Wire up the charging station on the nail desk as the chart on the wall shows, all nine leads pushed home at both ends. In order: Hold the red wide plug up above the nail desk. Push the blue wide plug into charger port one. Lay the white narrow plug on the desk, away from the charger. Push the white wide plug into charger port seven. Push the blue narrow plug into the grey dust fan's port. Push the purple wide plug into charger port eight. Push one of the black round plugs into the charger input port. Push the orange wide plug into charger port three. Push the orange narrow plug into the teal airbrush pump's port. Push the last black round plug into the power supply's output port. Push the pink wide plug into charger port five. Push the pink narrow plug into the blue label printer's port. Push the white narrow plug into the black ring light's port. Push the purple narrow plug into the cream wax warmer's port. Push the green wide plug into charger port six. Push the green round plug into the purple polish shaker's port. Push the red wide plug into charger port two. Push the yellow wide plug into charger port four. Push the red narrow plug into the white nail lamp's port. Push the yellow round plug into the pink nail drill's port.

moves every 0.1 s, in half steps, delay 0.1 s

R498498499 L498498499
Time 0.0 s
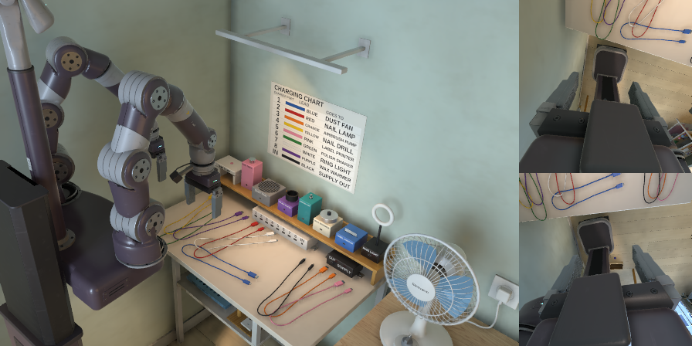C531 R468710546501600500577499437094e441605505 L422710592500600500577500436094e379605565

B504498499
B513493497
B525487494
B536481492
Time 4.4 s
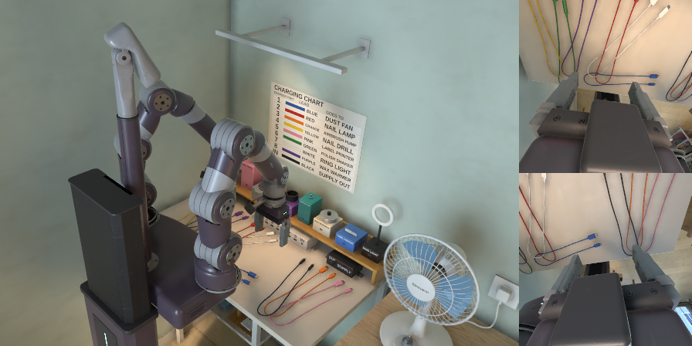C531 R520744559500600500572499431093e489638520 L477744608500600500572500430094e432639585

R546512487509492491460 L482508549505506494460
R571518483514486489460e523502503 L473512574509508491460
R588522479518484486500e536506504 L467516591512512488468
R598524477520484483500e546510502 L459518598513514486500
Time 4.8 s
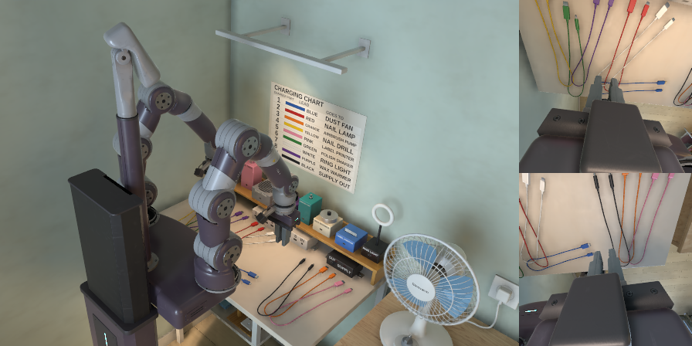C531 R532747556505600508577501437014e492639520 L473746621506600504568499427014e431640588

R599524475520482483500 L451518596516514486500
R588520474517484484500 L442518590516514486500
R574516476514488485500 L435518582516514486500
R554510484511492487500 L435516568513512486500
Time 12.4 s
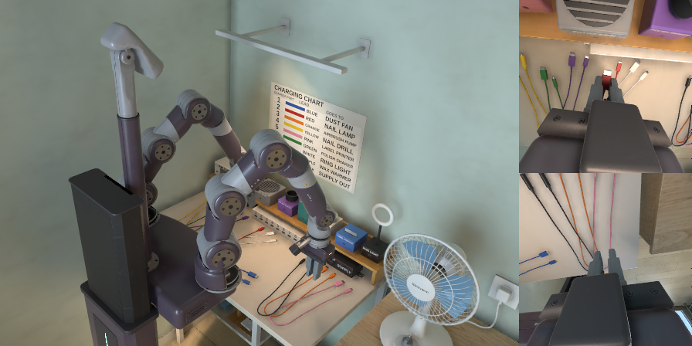C531 R552758531500600500572500430014e512645519 L504761632522596517564499423015e454651600

L483394488503502494500
L485394490506504494500
L485394490507504493500
L486398491506504492500
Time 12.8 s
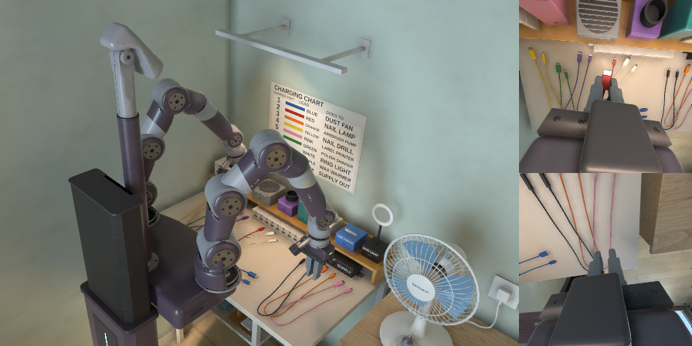C531 R552758531500600500572500430014e512645519 L500738629527594520563499422015e438640590

L489402491506504492500
L490408493506502492500
L490410493506502492500
L492410494507502493500
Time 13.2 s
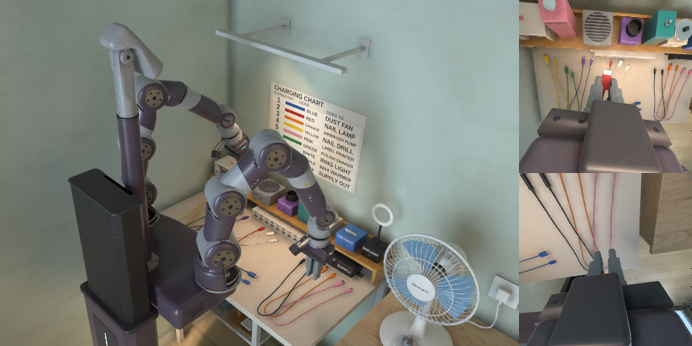C531 R552758531500600500572500430014e512645519 L498718627533591524561499420015e425635582

L490412496507502493500
L490416496504502493500
L493422496504502493500
L494440497503502494500
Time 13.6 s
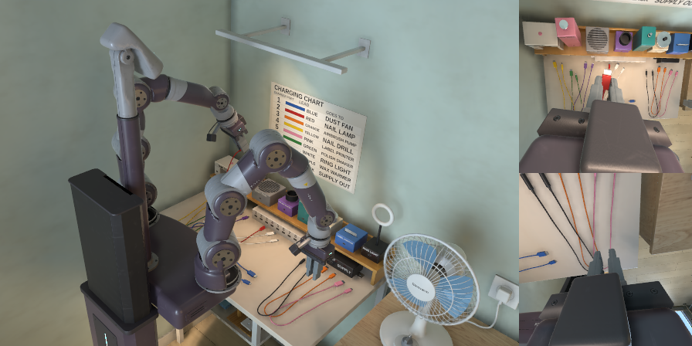C531 R552758531500600500572500430014e512645519 L496699626538588527559499419015e415633576

L496460498503502497500
L499480499
L499492499501500499500
hold
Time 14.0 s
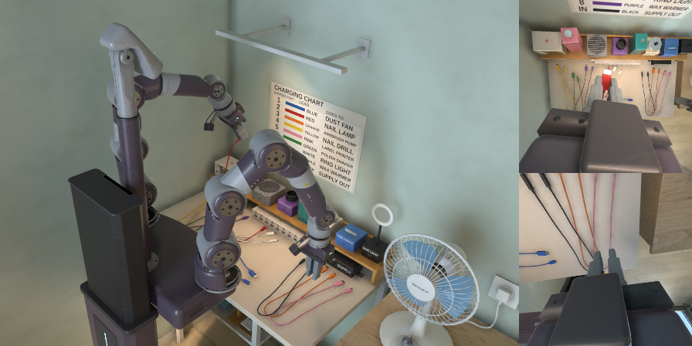C531 R552758531500600500572500430014e512645519 L495690625541587529558500419015e412633574

hold
hold
hold
hold
hold
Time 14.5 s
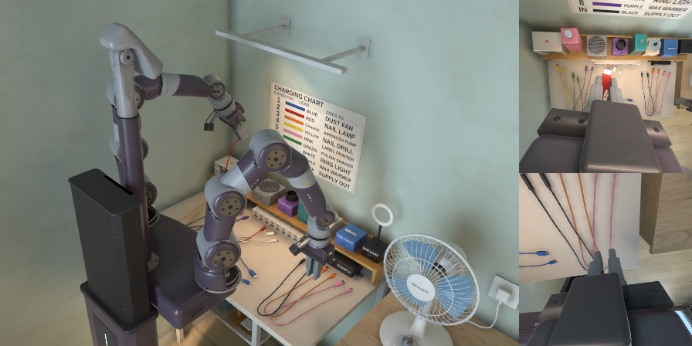C531 R552758531500600500572500430014e512645519 L495690625541586529558499419015e412633574

L489484503503500497500
L477468505504498493500
L469460505507498490500
L467458503509498492500
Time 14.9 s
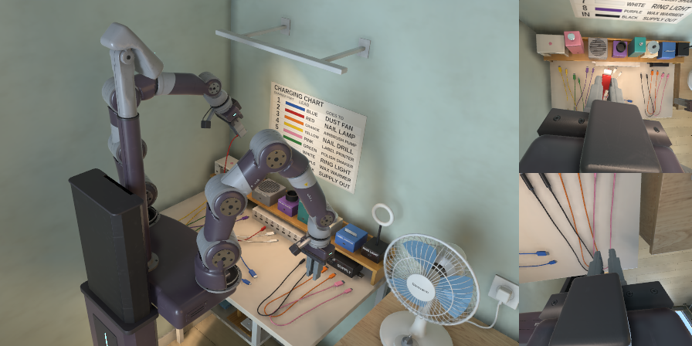C531 R552758531500600500572500430014e512645519 L493686626544584531559499419015e409633572

L469458505509496492500
L470460506509496492500
L469460505509498492500
L469458505509498492500
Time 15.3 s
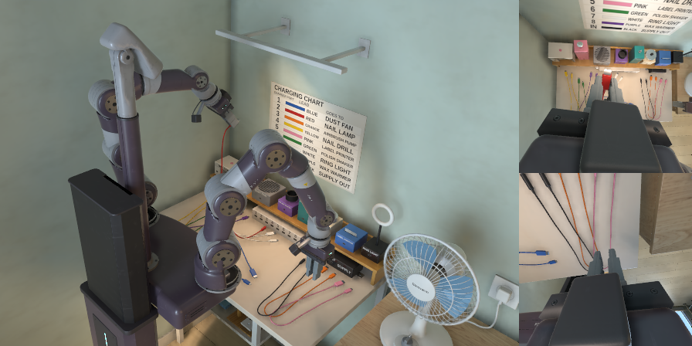C531 R552758531500600500572500430014e512645519 L486677627549579538560500420015e402634567

L469456505509496492500
L470458506507496493500
L474466505506498494500
L480474505506498494500
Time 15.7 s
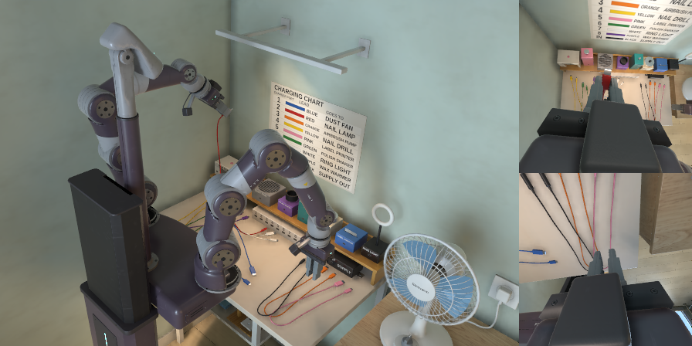C531 R552758531500600500572500430014e512645519 L480668628553573543562501421015e397636561

L489484503
hold
hold
hold
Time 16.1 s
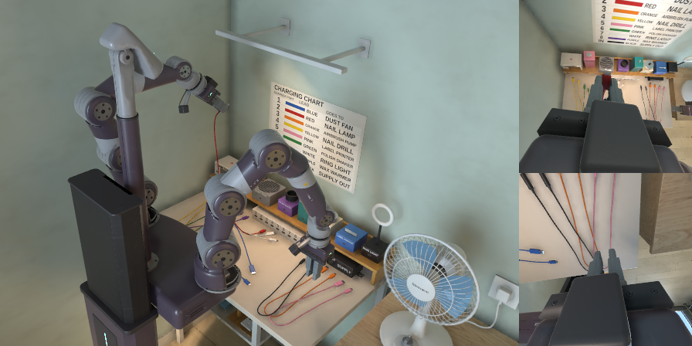C531 R552758531500600500572500430014e512645519 L478665629554571545562502422015e395637559

hold
hold
hold
hold
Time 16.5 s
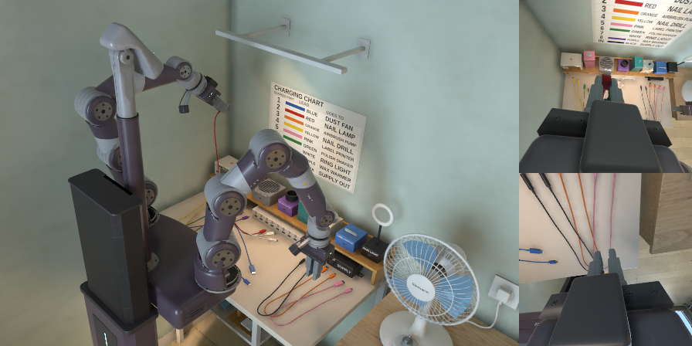C531 R552758531500600500572500430014e512645519 L478665629554571545562502422015e395637559

L487488504503498500500
L476476509508496500500
L469472511511496500500
L469472511508494500500
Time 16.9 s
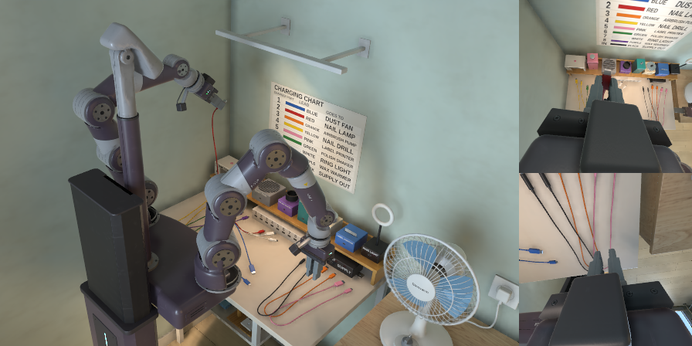C531 R552758531500600500572500430014e512645519 L475662630553569548564505423015e394637558

L469470511508494500500
L470470512510494499500
L470470512510494499500
L470470512508494500500
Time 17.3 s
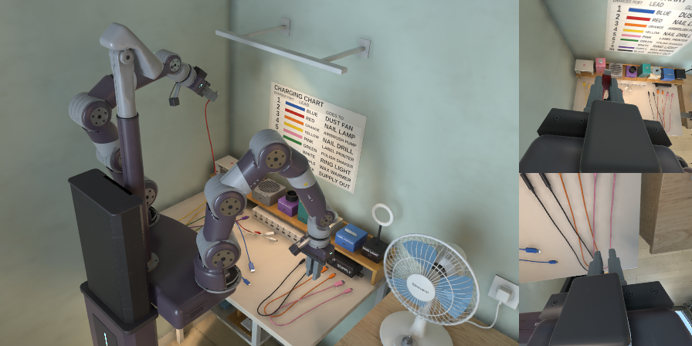C531 R552758531500600500572500430014e512645519 L468656632552566555567509426015e393639554

L469472511510494502500
L470472512510494499500
L474474511508496500500
L479478507506496500500
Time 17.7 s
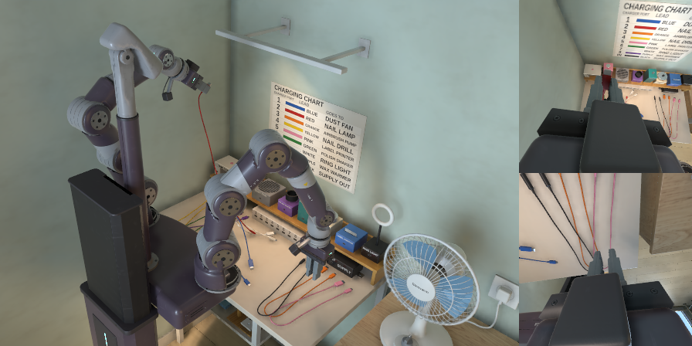C531 R552758531500600500572500430014e512645519 L462650635550561561570514429015e393640550

L487488504
hold
hold
hold
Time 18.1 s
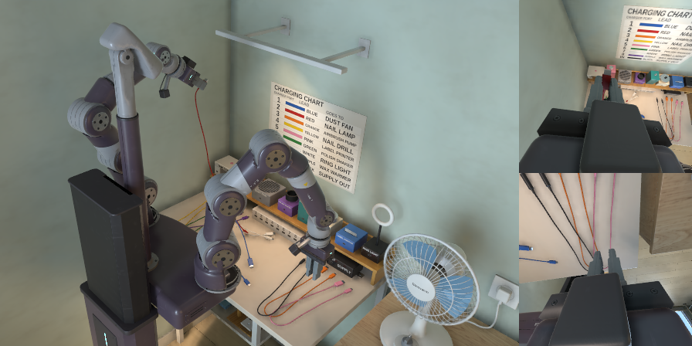C531 R552758531500600500572500430014e512645519 L460648636549560563571515431015e394640549

hold
hold
L499500501
hold
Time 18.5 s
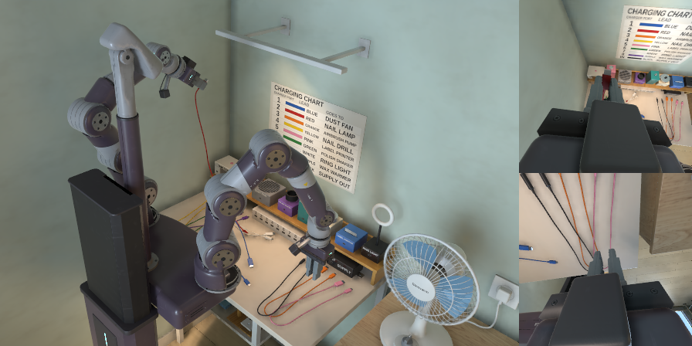C531 R552758531500600500572500430014e512645519 L460648636549560563570515431015e394640549

hold
hold
L494486503504498496500
L489472505507496493500
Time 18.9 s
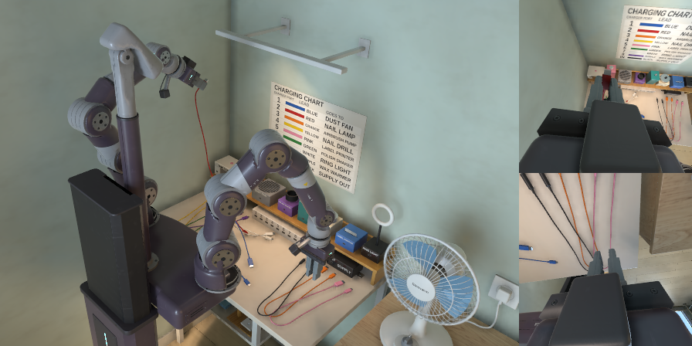C531 R552758531500600500572500430014e512645519 L460648636549560563571515431015e394640549

L489466505507494493500
L489464505507494493500
L487464507509494495500
L487464507507494493500
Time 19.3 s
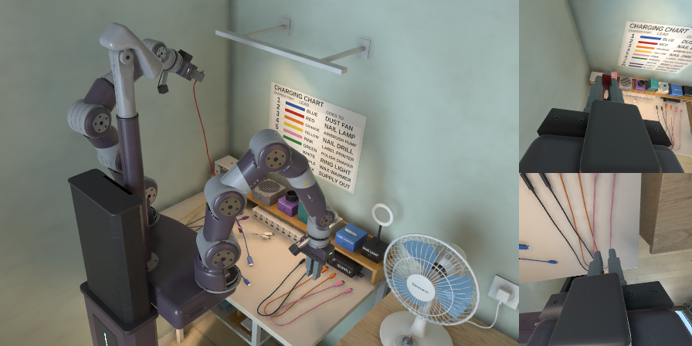C531 R552758531500600500572500430014e512645519 L458640637549554568574515435015e394641547

L487464507507494493500
L487466507507494493500
L486466505509494492500
L487466504509494492500
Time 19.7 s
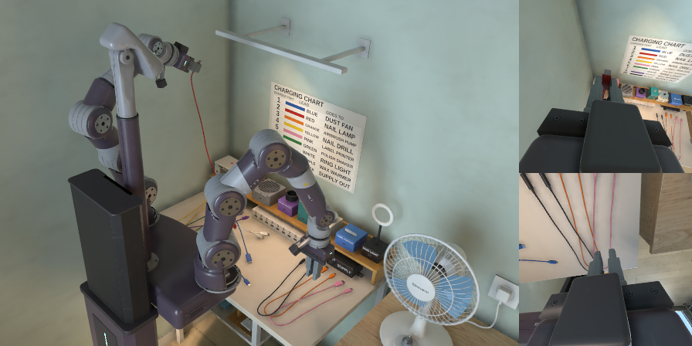C531 R552758531500600500572500430014e512645519 L455633638549548573578514439015e395641546

L489468505507494493500
L489472505506496494500
L493484504
hold
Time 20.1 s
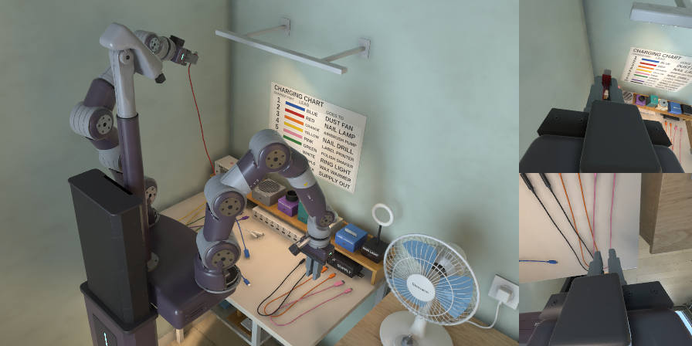C531 R552758531500600500572500430014e512645519 L453627639549542577580514442015e396641545

hold
hold
hold
hold
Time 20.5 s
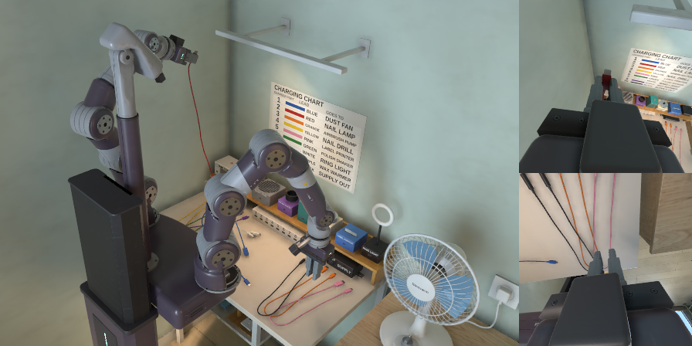C531 R552758531500600500572500430014e512645519 L453627639549542577580514442015e396641545

hold
hold
hold
hold
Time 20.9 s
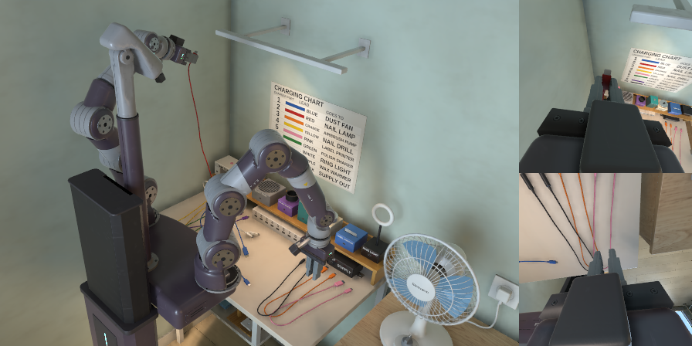C531 R552758531500600500572500430014e512645519 L453627639549542577580514442015e396641545

hold
hold
hold
hold
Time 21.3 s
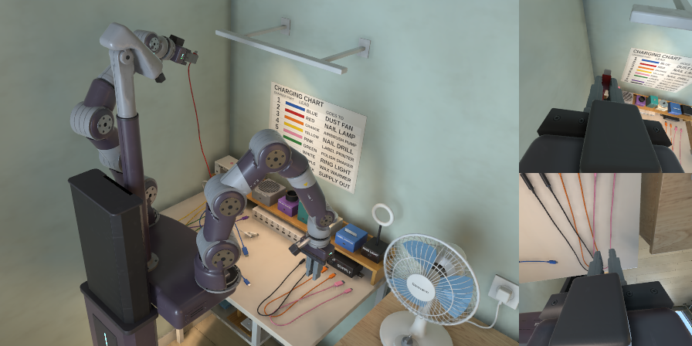C531 R552758531500600500572500430014e512645519 L453627639549542577580514442015e396641545

hold
hold
hold
hold
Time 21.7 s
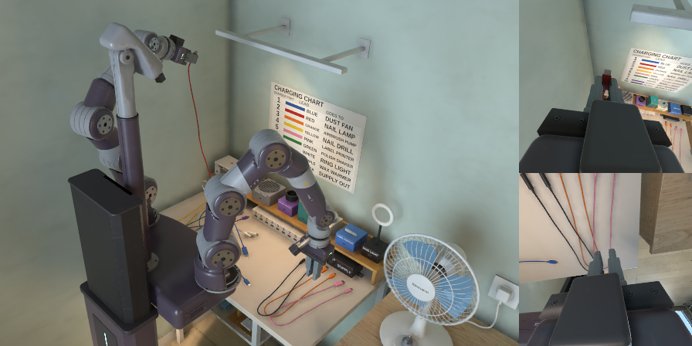C531 R552758531500600500572500430014e512645519 L453627639549542577580514442015e396641545

L503508497
L504508496500502500500
L501504499
hold
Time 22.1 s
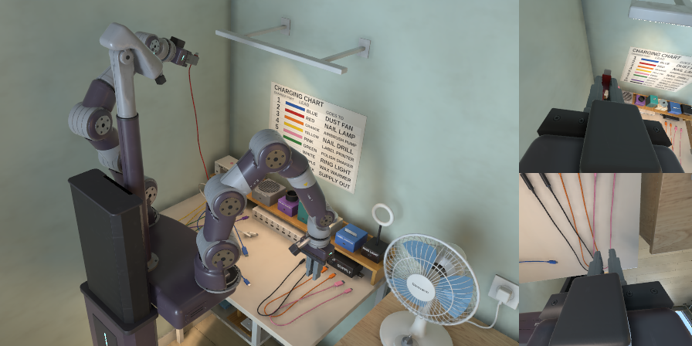C531 R552758531500600500572500430014e512645519 L454628639549542577580514441015e395641545

hold
hold
hold
hold
hold
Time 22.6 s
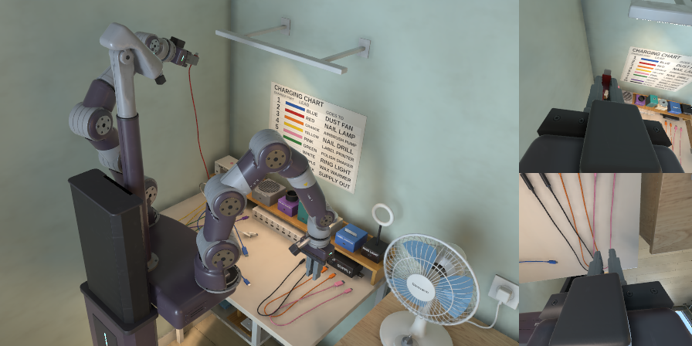C531 R552758531500600500572500430014e512645519 L454628639549542576580514441015e396641545

L519530493491506505500
L538552488487514507500
L543510484497516500500
L540462475506518492500
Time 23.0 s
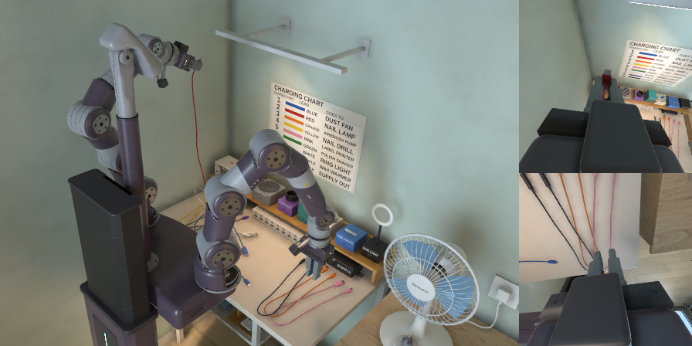C531 R552758531500600500572500430014e512645519 L458634638551547572577513437015e394641547

L540488473500518497500
L543530476493518504500
L542504474497518500500
L538462470504518493500
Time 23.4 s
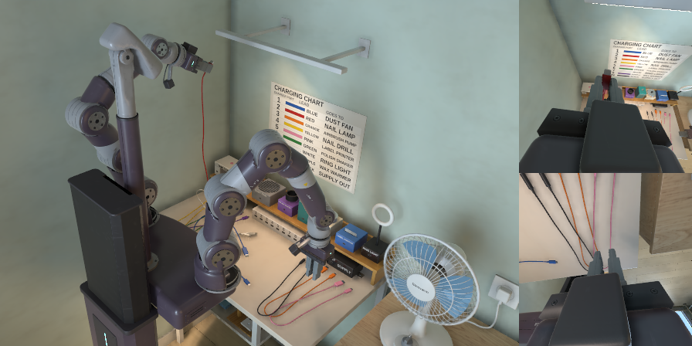C531 R552758531500600500572500430014e512645519 L467633632560546565568512428015e391640551

L538488470500518497500
L539532471493516504500
L538504467497516497500
L532462467503516492500
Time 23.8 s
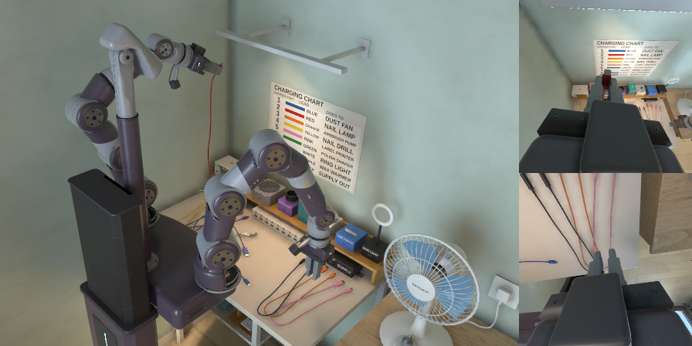C531 R552758531500600500572500430014e512645519 L475633626568547557559511420015e390639555

L519490479500512497500
L509534495494506506500
L500506500499502501500
L496456498506500492500
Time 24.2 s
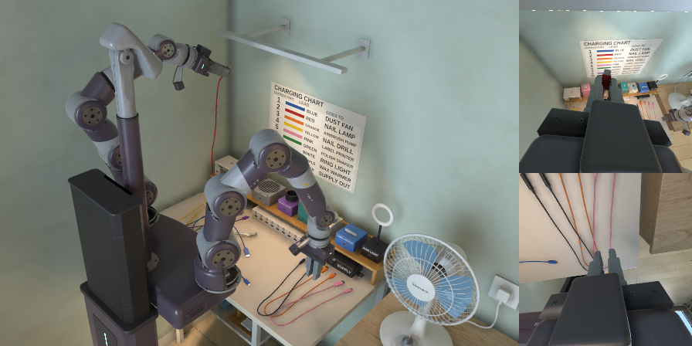C531 R552758531500600500572500430014e512645519 L480633622573546551553509415015e389639557

L494456497506498492500
hold
L499496501501500499500
hold
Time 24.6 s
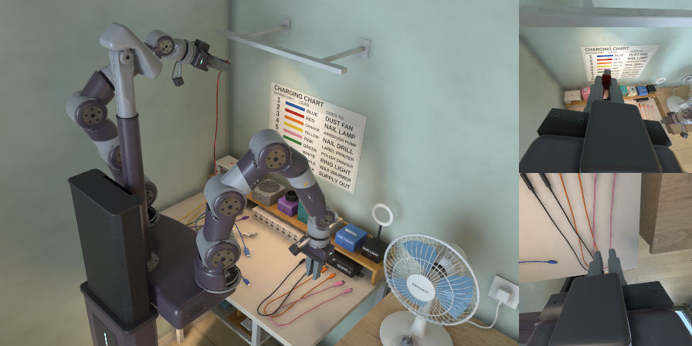C531 R552758531500600500572500430014e512645519 L479626621574542552554510416015e389639557

hold
hold
hold
hold
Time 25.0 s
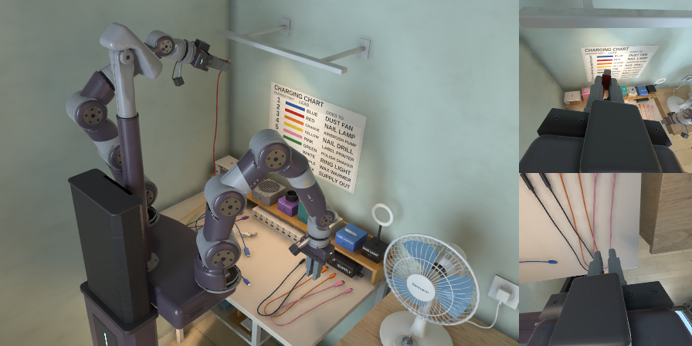C531 R552758531500600500572500430014e512645519 L480626622574542552553510416015e389639557

L506524492497504506500
L513548482494510511500
L516556476494512514500
L513556476494512517500
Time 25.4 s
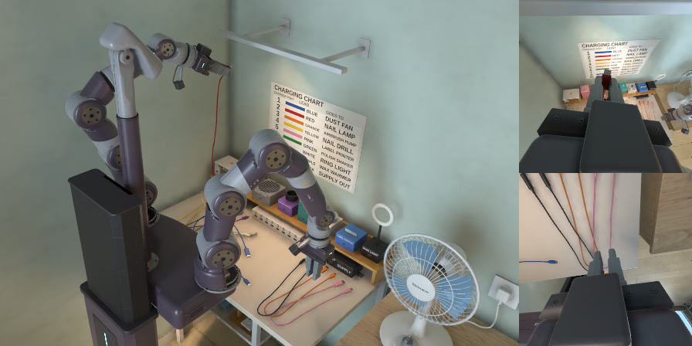C531 R552758531500600500572500430014e512645519 L481632620574546549550510414015e389639557

L510556476494512517500
L509554475493512515500
L508554473493512515500
L506554472493512515500
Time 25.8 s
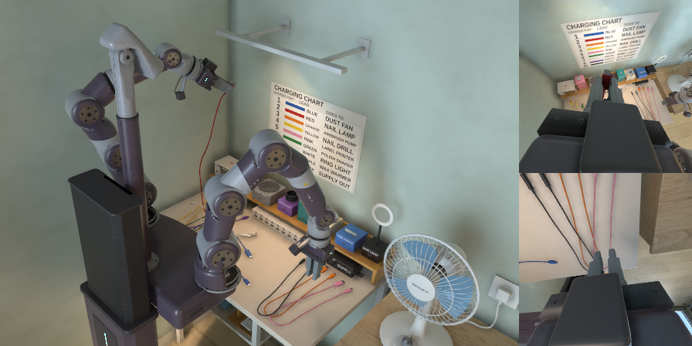C531 R552758531500600500572500430014e512645519 L484644614572556541541512410015e387639559

L503554475494508514500
L501556477491506514500
L499556476490506512500
L498556477490506512500
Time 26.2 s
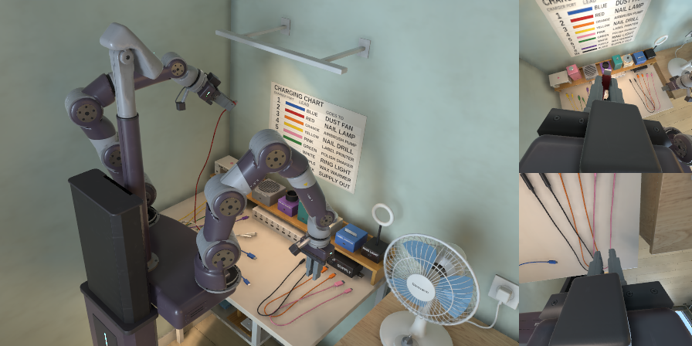C531 R552758531500600500572500430014e512645519 L485656609568566533534511407015e386639561

L496556476490506512500
L494554476491504514500
L491554476491504514500
L491550476493504513500
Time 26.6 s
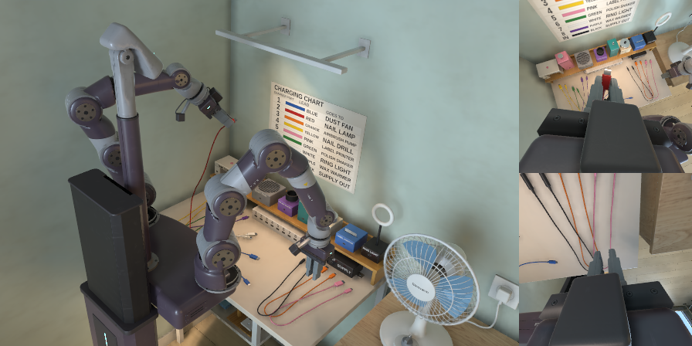C531 R552758531500600500572500430014e512645519 L484668604562574526530508405015e386639563

L493530484496504507500
L496510496497502503500
L499500501
hold
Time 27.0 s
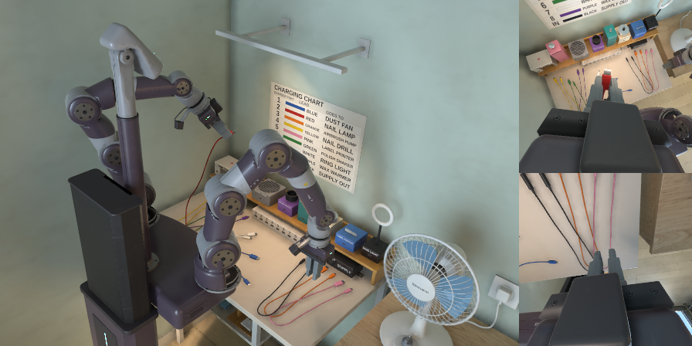C531 R552758531500600500572500430014e512645519 L483676600558578522527506404015e385639564

hold
hold
hold
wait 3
R497498503500498500486 L497500506500498500500
